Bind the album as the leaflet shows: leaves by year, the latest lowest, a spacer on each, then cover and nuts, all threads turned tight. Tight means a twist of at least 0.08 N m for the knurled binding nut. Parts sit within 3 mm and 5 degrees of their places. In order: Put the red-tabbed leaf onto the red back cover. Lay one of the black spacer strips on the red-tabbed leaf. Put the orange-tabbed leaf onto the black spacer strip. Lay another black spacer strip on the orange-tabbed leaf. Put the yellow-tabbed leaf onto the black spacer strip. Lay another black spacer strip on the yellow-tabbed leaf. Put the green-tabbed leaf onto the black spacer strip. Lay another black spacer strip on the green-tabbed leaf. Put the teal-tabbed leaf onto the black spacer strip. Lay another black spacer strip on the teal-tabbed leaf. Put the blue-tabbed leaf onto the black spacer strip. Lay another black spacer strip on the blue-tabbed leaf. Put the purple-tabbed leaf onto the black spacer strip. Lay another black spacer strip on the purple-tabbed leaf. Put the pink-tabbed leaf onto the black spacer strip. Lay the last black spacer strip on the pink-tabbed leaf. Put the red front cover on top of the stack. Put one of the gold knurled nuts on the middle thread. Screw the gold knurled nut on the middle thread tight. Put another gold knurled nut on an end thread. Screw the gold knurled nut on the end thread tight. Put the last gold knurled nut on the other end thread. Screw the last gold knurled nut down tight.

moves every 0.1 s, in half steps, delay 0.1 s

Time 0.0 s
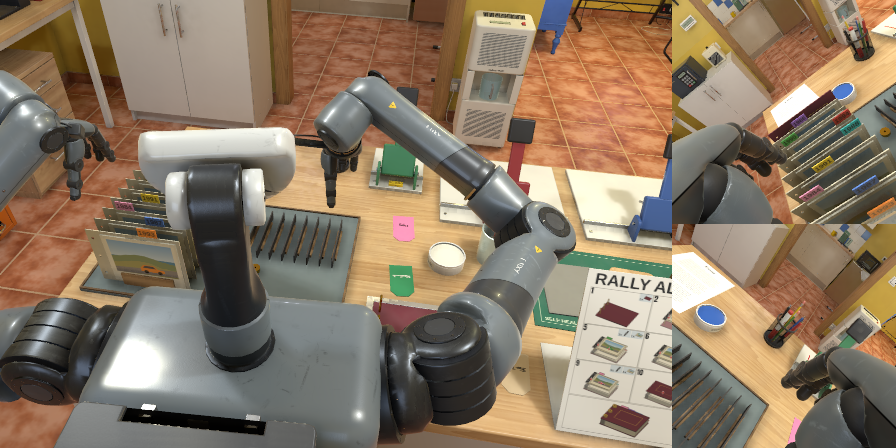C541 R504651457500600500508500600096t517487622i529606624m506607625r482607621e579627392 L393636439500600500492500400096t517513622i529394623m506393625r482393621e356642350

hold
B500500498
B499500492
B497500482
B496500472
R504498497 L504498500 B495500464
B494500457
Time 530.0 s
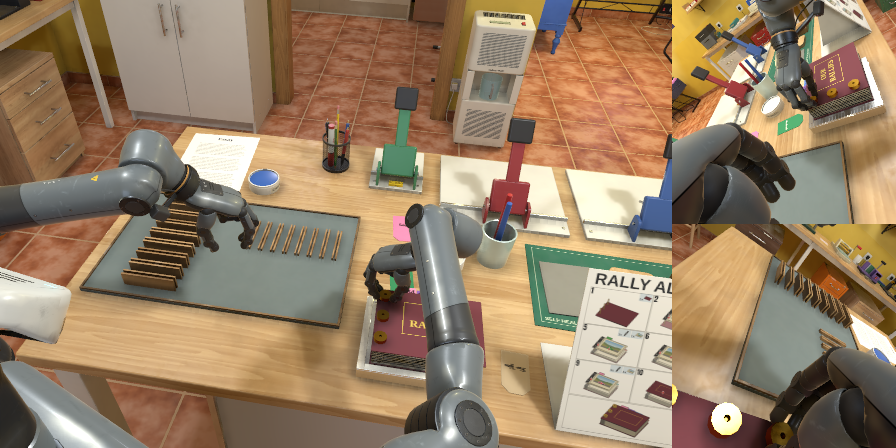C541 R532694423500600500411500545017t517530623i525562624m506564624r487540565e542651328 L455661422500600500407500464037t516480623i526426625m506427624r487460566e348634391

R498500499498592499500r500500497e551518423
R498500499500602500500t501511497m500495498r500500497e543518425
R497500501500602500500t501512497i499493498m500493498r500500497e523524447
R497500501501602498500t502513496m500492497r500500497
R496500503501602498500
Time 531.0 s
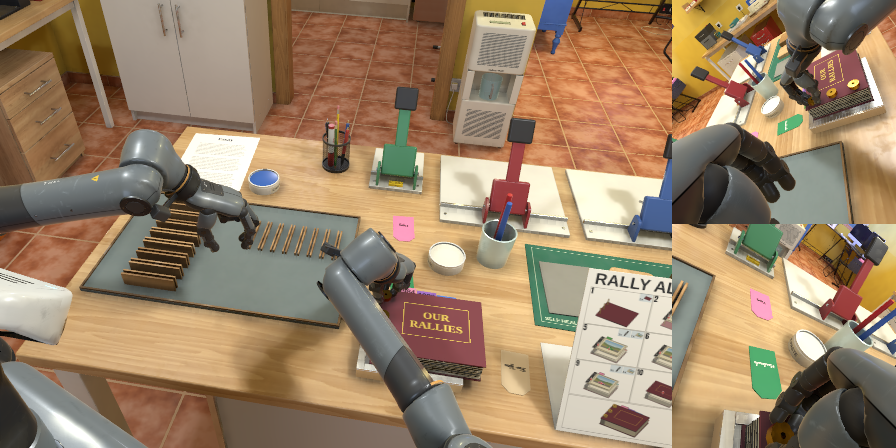C541 R531694424499600500567501574016t517531623i525562624m506564624r487541557e545662318 L455661422500600500407500464037t516480623i526426625m506427624r487460566e348634392

R498496504499608497500t500499500i500501500m500501500r500500501
R496496503497574496500i500502500r500499501
R496496500497530496500t500499500i500502500m500502500
R496498498498506499500t500498500i500503500m500501499
Rt500495500i500505500m500503499r500500501
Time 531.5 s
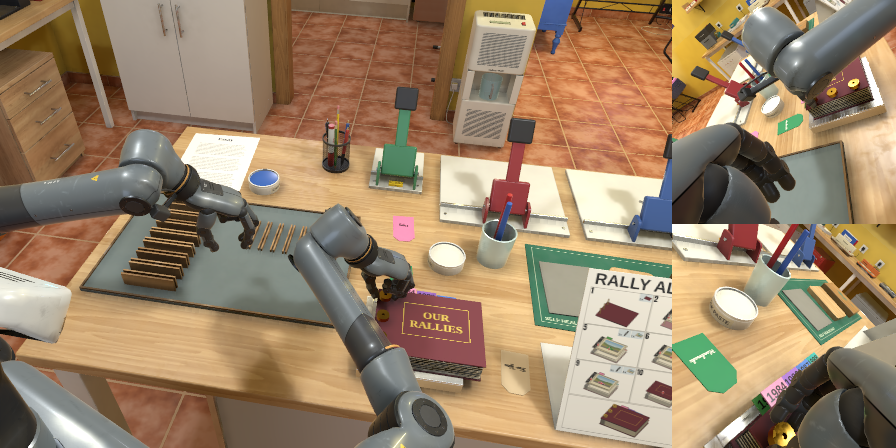C541 R531694424500600500598500519020t516529623i525564624m506568625r487541558e531663333 L455661422500600500407500464037t516480623i526426625m506427624r487460566e348634391

Ri500505500m500503499r500499504
R500500500498496499500m500503500r500499506e505494498
R500500500500462500500t500498500m500500501r500499506e533496474
R501500498500420500500r500500504
R504502493499396502500r500500503
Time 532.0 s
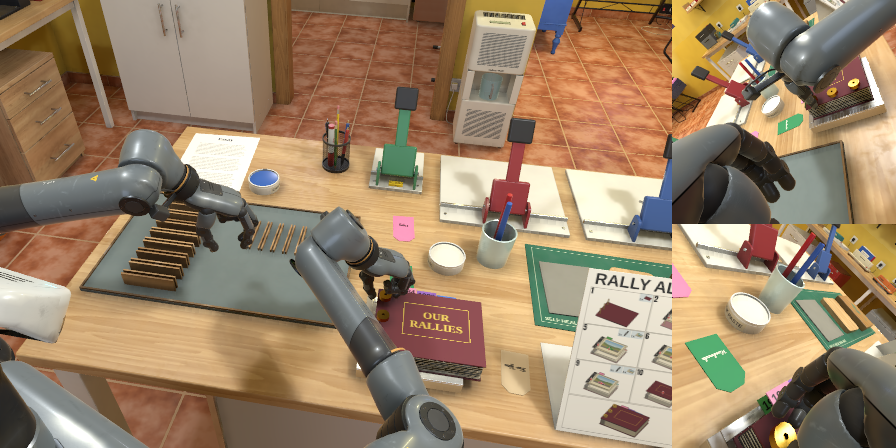C541 R530694424500600500593500538029t516524623i526570624m506571625r487540564e534662331 L455661422500600500407500464037t516480623i526426625m506427624r487460566e348634391

R504500493501390503500e564494423
R502500496501388503500e556484430
R499500497502388501500
R502500496502390501500
R502500496501392503500
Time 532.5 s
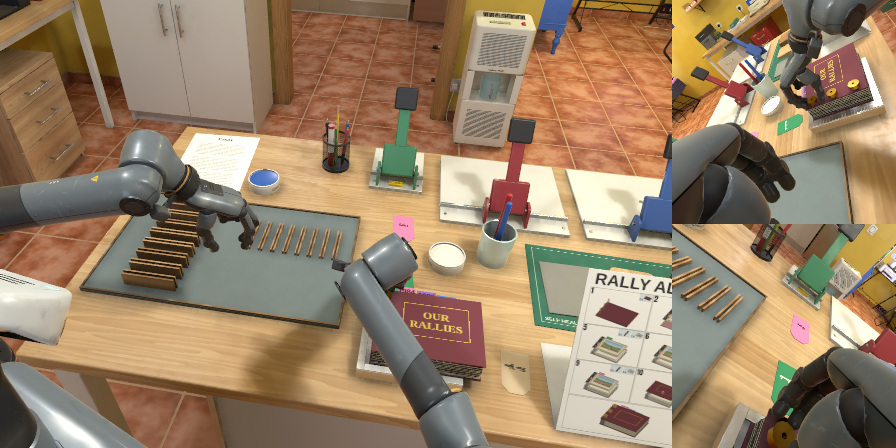C541 R531694423501600499516501599029t516524623i526570624m506570625r487540567e549660314 L455661422500600500407500464037t516480623i526426625m506427624r487460566e348634391

R504500497501394503500e507464508
R504500500501398503500
R504500502501398503500t501504500i500496500m500495500
R502500501501394503500
R500498500501414503500t500504500i500496500m500495500
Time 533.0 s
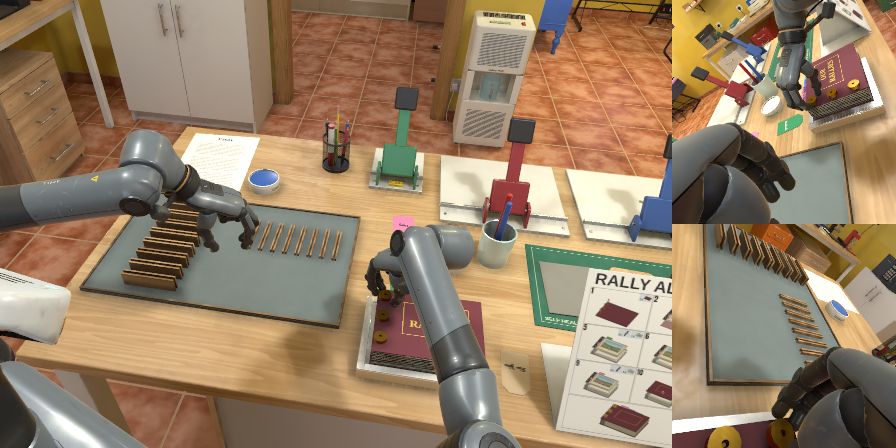C541 R532694423502600500427501568025t517526623i525568624m506567625r487540567e549653318 L455661422500600500407500464037t516480623i526426625m506427624r487460566e348634391

R498498499501456503500t500503500i500501500m500498500
Rt500503500i500501500m500501500
Rt500501500i500499500m500498500
Rt501506498i500495499m500495498r500501498
Rt501512496i499492498m500492497r500500497
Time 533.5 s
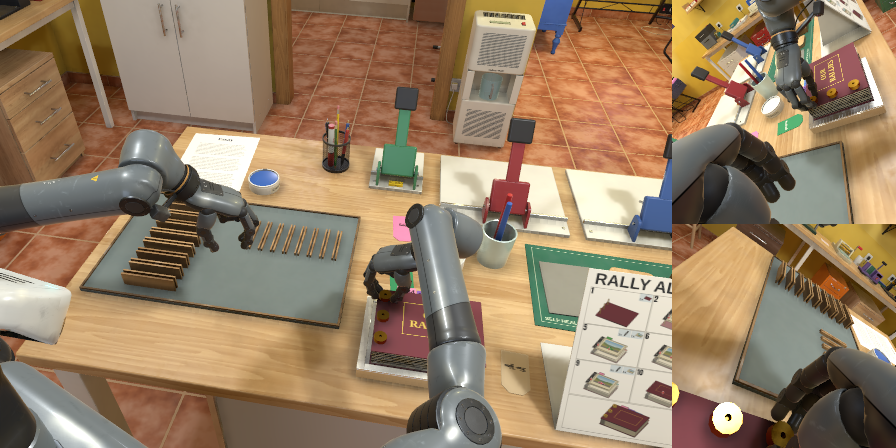C541 R532694423500600501410500544020t517529623i525566624m506565625r487540567e542650328 L455661422500600500407500464037t516480623i526426625m506427624r487460566e348634391

R500500500498508499500t501506498i500496499m500494498r500500497
R500498500498546499500i500498500r500500497
R498498499498588499500t500507498r500500497
R498500499500602500500t500509498i500498499m500495498r500500497
R496500498503602499500t500511497i500496498m500493497r500500497e527524442
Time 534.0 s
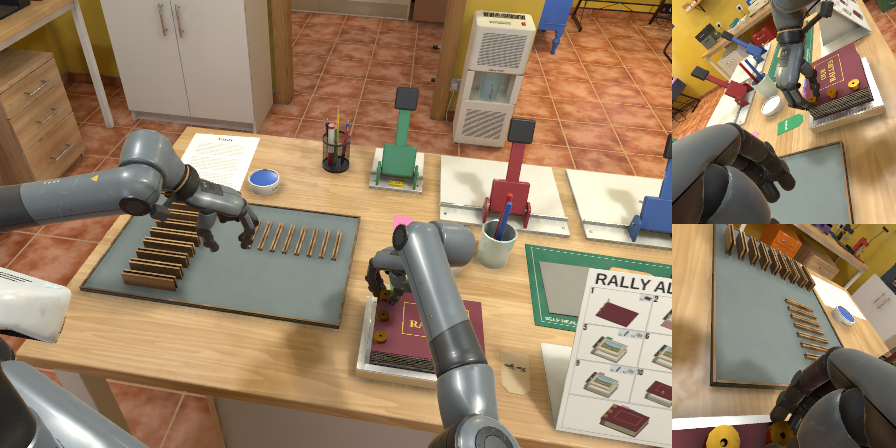C541 R532694423501600499437502578017t517530623i525563624m506564625r487540562e548653320 L455661422500600500407500464037t516480623i526426625m506427624r487460566e348634391

R496500500501604498500t501512497i500495499m500492497e502552465
R496498503500610500500t501511497r500501497
R498498504500612500500
R498498504501610498500
R498496504499612497500r500501499
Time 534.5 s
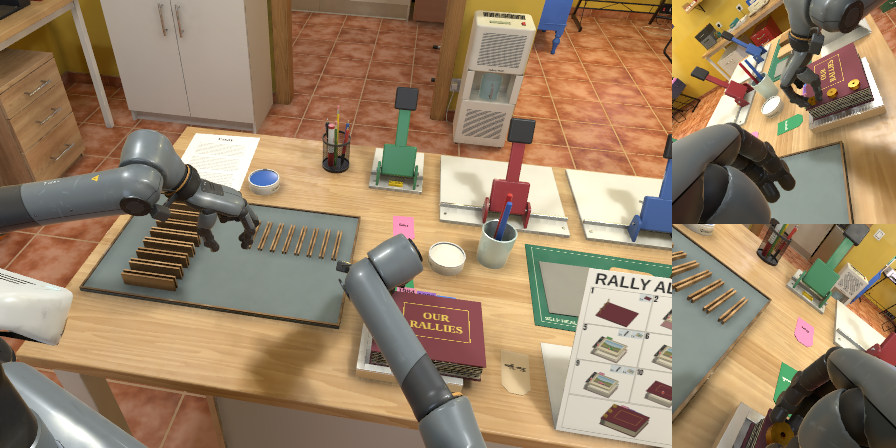C541 R531694423499600499531501595016t516531623i525562624m506564625r487541557e548662313 L455661422500600500407500464037t516480623i526426625m506427624r487460566e348634392

R498496504499612497500t502510497i500497498m500494497e446506569
R498496504499612497500t501504499i500499499m500497499
R498494504499608497500t500499500i500501500m500501500r500499501e428490578
R496494503497572496500i500501501m500501500
R497496501497530496500t500499500i500502501m500501500
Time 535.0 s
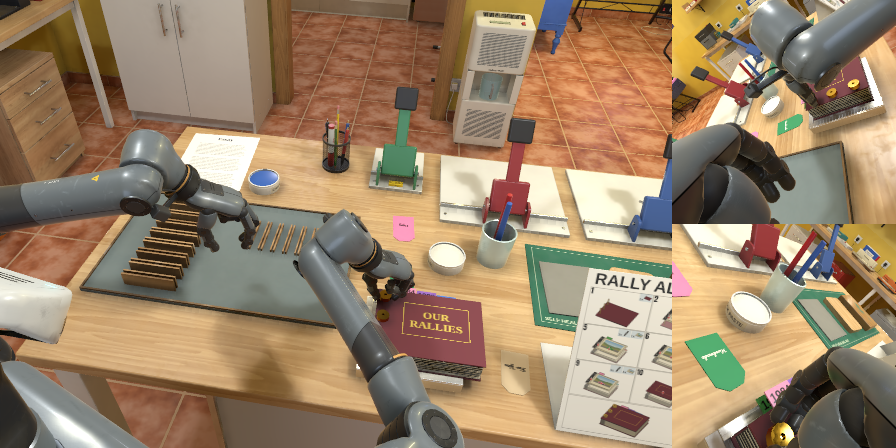C541 R531694424499600500597501525019t516529623i525563624m506566625r487541557e534664330 L455661422500600500407500464037t516480623i526426625m506427624r487460566e348634392

Rt500498500i500502500m500501499
Rt500496500i500504500m500502499
Rt500497500m500503499
R498500499500496500500i500503500m500503500r500500501
R498500499500462500500t500498500i500502500r500499505
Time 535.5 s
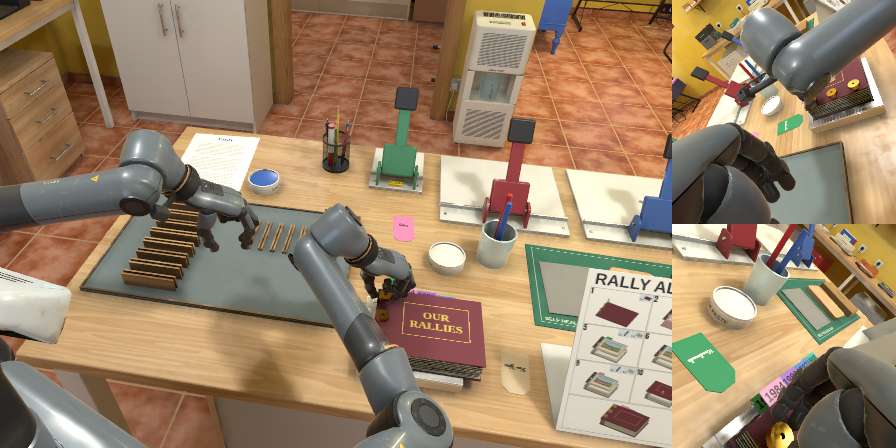C541 R531693424500600500598500519026t516526623i525568624m506569624r487541558e531663333 L455661422500600500407500464037t516480623i526426625m506427624r487460566e348634391

R501502498499420502500r500499506
R503502495499396502500t501498501r500500506e571500427
R503500495502388501500i500501500r500500504
R502500496502388501500
R502500496501388503500
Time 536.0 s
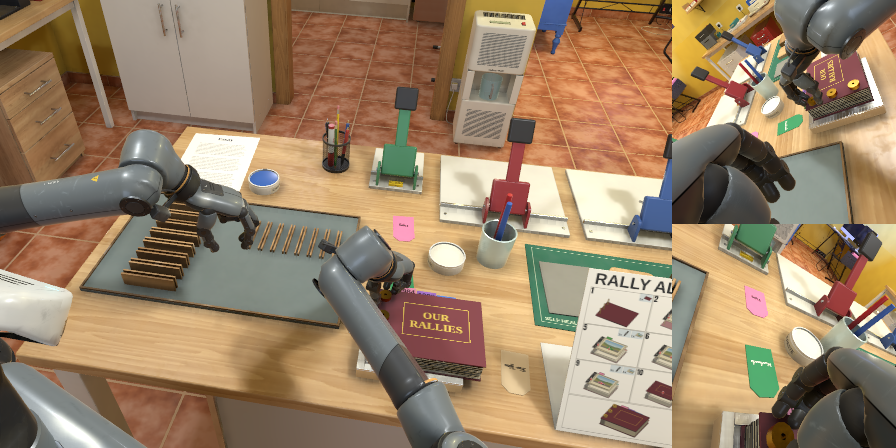C541 R531694423501600499554501584030t517523624i526570624m506570624r487540565e544663319 L455661422500600500407500464037t516480623i526426625m506427624r487460566e348634391

R502500496501390503500r500500501e532474465
R502500496501394503500
R504500497501396503500e510460507
R504500500503398504500
R504498500501396503500t500506500i500496500m500495500
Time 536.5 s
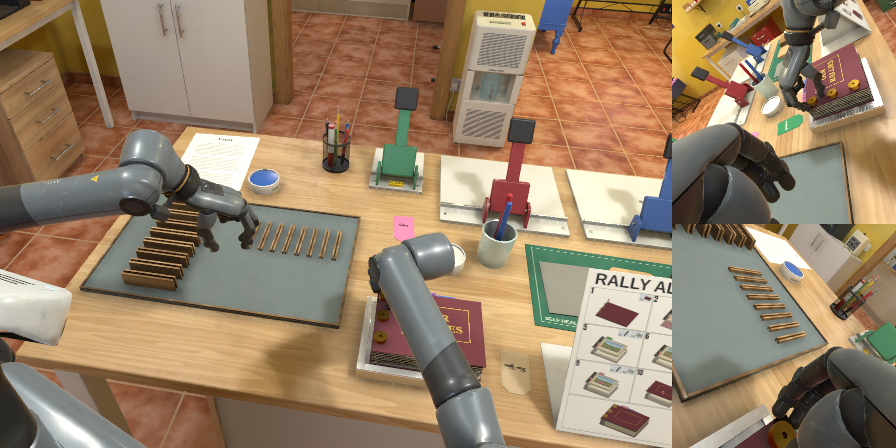C541 R532694423502600499458502591030t517523624i526570624m506570624r487540567e551656313 L455661422500600500407500464037t516480623i526426625m506427624r487460566e348634391

R504498500501392503500
R502498501501414503500i500496500m500495500
R497498501501458503500t500505500i500501500m500495500
Rt500505500i500501500m500495500
Rt500500499m500498500
